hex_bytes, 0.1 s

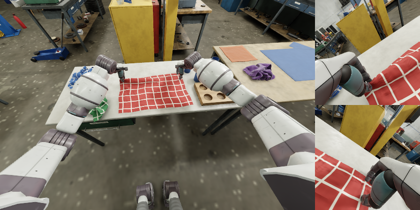R 192 623 724, 0 100 3, -11 -3 99, 43, tips 21 25 153, 30 89 155, 5 89 154. L -273 576 631, -1 100 5, 11 5 -99, 0, tips 20 -44 154, 28 -62 155, 5 -61 154. Base. Camera 1444, 0 83 55, 100 0 0

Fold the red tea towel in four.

8027F37FF800800800B4A7F58138018007E98008007EA800800800800800800800FF2800800800800800800800800800800800800
